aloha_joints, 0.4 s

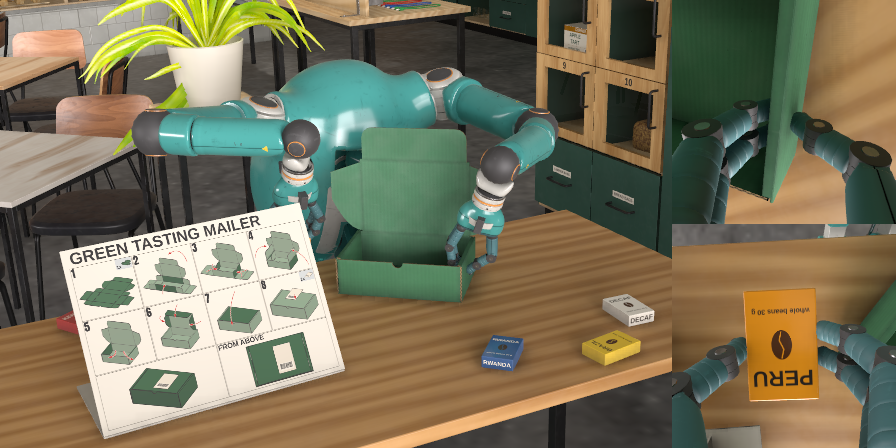R joints 106 88 -70 115 119 -102 -35, 376 -287 916, -38 1 -92, 2 100 0, 49, tips 0 -35 145, 12 31 146, -12 31 146. L joints 107 35 -67 67 103 -97 -74, 534 15 839, -31 -14 -94, 58 75 -31, 5, tips 0 12 145, 12 -10 146, -12 -10 146. Torso joints 375. Base. Camera 2121 -964 1608, -86 38 -34, 42 90 -5
[1.876, 0.610, -1.162, 1.161, 1.795, -1.685, -1.283, 0.04, 0.000, 0.012, 0.145, 0.012, -0.010, 0.146, -0.012, -0.010, 0.146, 1.846, 1.541, -1.221, 2.000, 2.080, -1.781, -0.618, 0.39, 0.000, -0.035, 0.145, 0.012, 0.031, 0.146, -0.012, 0.031, 0.146, 0.375, 0.000, 0.000, 0.000]

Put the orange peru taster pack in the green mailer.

[1.884, 0.587, -1.162, 1.131, 1.792, -1.685, -1.280, 0.00, 0.000, -0.003, 0.138, 0.012, 0.002, 0.141, -0.012, 0.003, 0.141, 1.846, 1.542, -1.221, 2.000, 2.081, -1.781, -0.618, 0.27, 0.000, -0.020, 0.142, 0.012, 0.019, 0.144, -0.012, 0.019, 0.143, 0.375, 0.000, 0.000, 0.000]
